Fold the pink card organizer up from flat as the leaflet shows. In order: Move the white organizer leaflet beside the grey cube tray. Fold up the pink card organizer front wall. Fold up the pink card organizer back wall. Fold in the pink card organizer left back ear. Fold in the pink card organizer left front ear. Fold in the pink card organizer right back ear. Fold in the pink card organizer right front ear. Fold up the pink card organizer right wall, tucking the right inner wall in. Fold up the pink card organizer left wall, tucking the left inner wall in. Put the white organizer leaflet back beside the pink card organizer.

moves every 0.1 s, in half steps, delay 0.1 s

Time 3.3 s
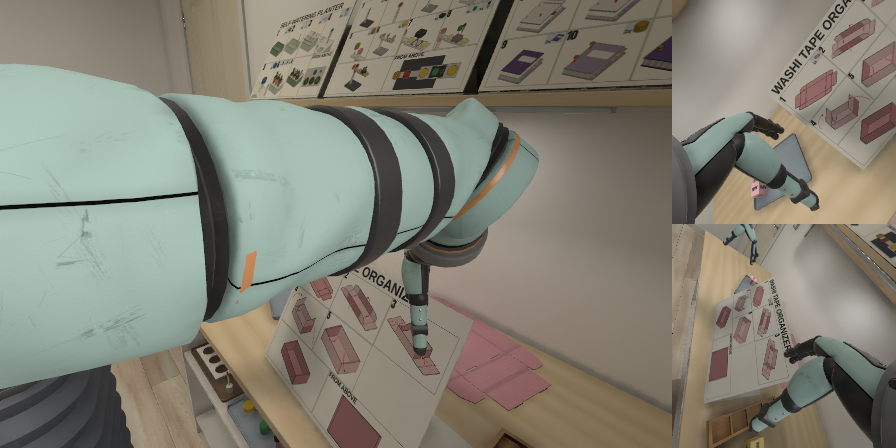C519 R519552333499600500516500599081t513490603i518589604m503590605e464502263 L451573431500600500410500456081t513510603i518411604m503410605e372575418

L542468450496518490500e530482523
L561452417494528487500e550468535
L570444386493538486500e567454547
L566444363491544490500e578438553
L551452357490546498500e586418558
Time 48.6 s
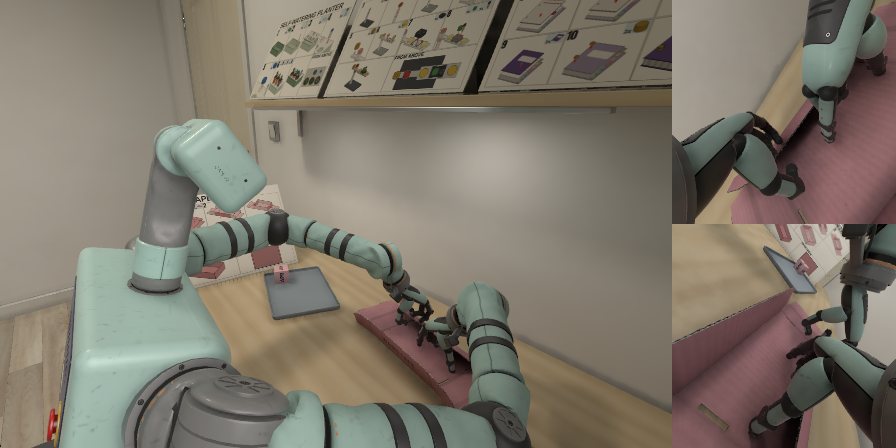C519 R552633417500600500452500587062t513488603i513589603m505536563e542594329 L544629440492600497406491468020t513482591i513437591m505464563e459572467

Li501512499
Rt500506501 L496512498t500503500i501509499
Ri499484504 L507498504t499508500i501503499
L523480512t499513505i500496506
Rt500506501 L532476520t499514510i499487514
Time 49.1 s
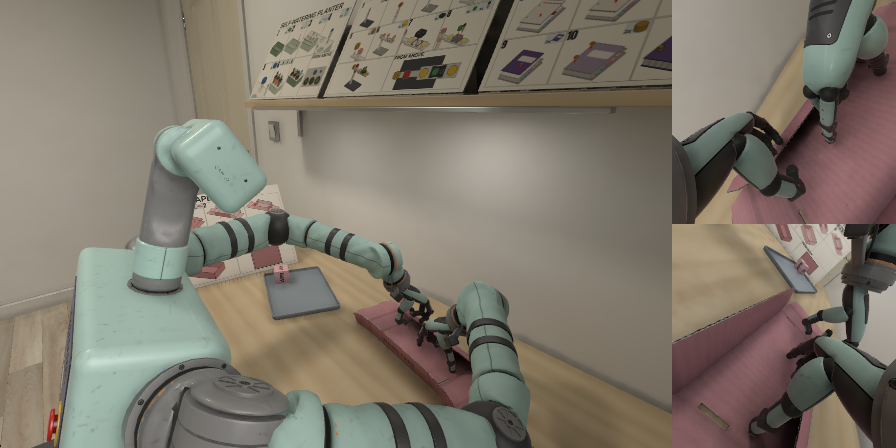C519 R552633417500600500451500587062t513488602i513590603m505536563e542594329 L545628441491600497406491468022t513485591i514438592m505464563e460572467

Ri499484503 L538482523t500515512i500482513
L535478519t502515508i502485505
L526464519500502500500t501511502i501488499
L500464550501524507500t500506499i500491498
L472472589499550518500
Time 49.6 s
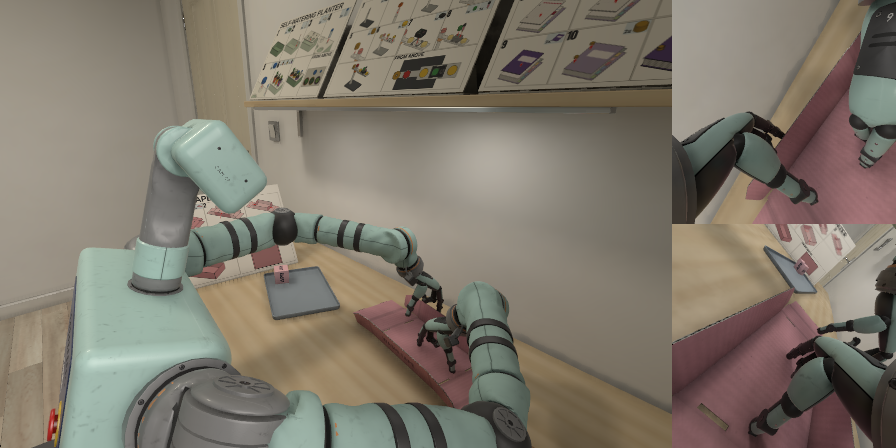C519 R552633417500600500451500587062t513488602i513589603m505536563e542594329 L553621445490599497406490469055t514508604i514417605m505464563e464569462

L458478609496564523500i499498499
L458480609496566523500
L470512572499546515500
L483548527
L470544497502506501500
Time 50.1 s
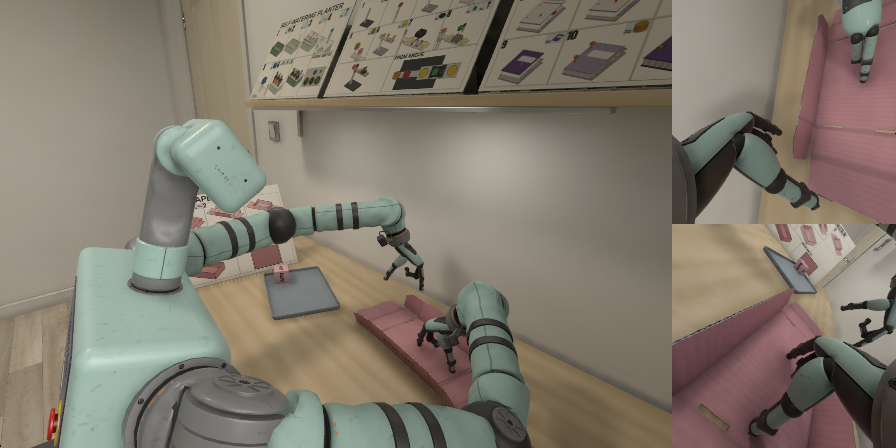C519 R552633417500600500451500587062t512488602i513589603m505536563e542594329 L543616470474596504405473518060t513510603i513411604m505464563e461571465

L445520479502506501500e442504548
L442506459499508497500
L459506441498510492500
L492508432495512488500
L524508431494512490500
